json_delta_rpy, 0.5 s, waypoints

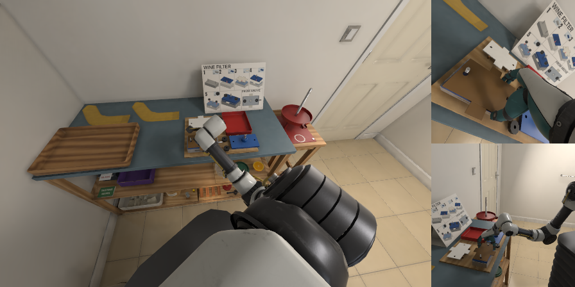R 462 -368 866, 0 0 -100, 83 -55 0, 82, tips 15 -1 125, 24 96 125, 6 97 125, -10 41 62, -21 39 56. Base. Head -41 50. Camera 63 -54 1456, 47 -42 -78, -65 -76 2

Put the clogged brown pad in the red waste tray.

{"arm": {"position": {"x": 0.6, "y": -2.5, "z": 37.0}, "rotation": {"roll": 0.0, "pitch": -0.1, "yaw": -0.9}, "grip": 0.70, "thumb": {"thumb_x": 0.9, "thumb_y": 24.8, "thumb_z": -0.2}, "index": {"index_x": -0.9, "index_y": -14.7, "index_z": 1.2}, "middle": {"middle_x": -0.5, "middle_y": -11.4, "middle_z": -0.1}, "ring": {"ring_x": 0.1, "ring_y": 0.9, "ring_z": -5.4}, "little": {"little_x": 0.0, "little_y": 0.6, "little_z": -3.4}}, "base": {"forward": -0.1, "left": 0.0, "turn_left": 0.0}}
